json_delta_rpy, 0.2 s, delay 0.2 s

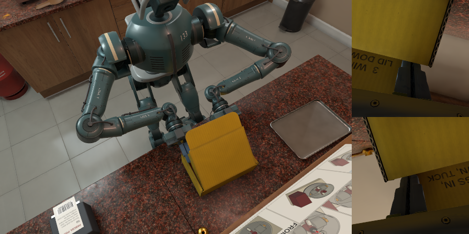R 509 -102 98, 98 -1 -20, 2 100 5, 2. L 505 112 95, 98 2 -21, -3 100 -4, 2. Base. Camera 778 -242 849, -52 19 -84, 41 91 -5

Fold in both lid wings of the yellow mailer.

{"right": {"grip": 0.17}, "left": {"grip": 0.00}}
